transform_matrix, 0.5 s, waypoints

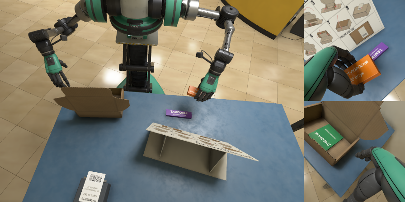R 401 -355 928, -14 11 -98, 94 31 -10, 96, tips 15 -19 119, 20 109 123, 4 113 121, -12 114 118, -28 111 98. L 468 362 932, -15 -10 -98, -94 31 11, 47, tips 15 -16 124, 21 -78 125, 4 -78 125, -13 -78 122, -27 -75 109. Base. Camera 965 103 1631, -52 2 -85, -3 100 4
right matrix: -0.297 0.945 -0.140 0.401 0.944 0.312 0.105 -0.355 0.143 -0.101 -0.985 0.928; gripper: 0.096; thumb: 0.015 -0.019 0.119; index: 0.020 0.109 0.123; middle: 0.004 0.113 0.121; ring: -0.012 0.114 0.118; little: -0.028 0.111 0.098
left matrix: -0.293 -0.945 -0.146 0.468 -0.946 0.309 -0.103 0.362 0.142 0.108 -0.984 0.932; gripper: 0.047; thumb: 0.015 -0.016 0.124; index: 0.021 -0.078 0.125; middle: 0.004 -0.078 0.125; ring: -0.013 -0.078 0.122; little: -0.027 -0.075 0.109
base: 0.000 0.000 0.000

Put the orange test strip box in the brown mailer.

right matrix: -0.299 0.943 -0.144 0.401 0.944 0.315 0.101 -0.355 0.141 -0.105 -0.984 0.928; thumb: 0.016 -0.020 0.119; index: 0.021 0.113 0.121; little: -0.028 0.111 0.097
left gripper: 0.032; thumb: 0.016 -0.030 0.122; index: 0.021 -0.070 0.125; middle: 0.004 -0.075 0.125; ring: -0.013 -0.075 0.122; little: -0.027 -0.076 0.109
base: -0.040 -0.105 0.017
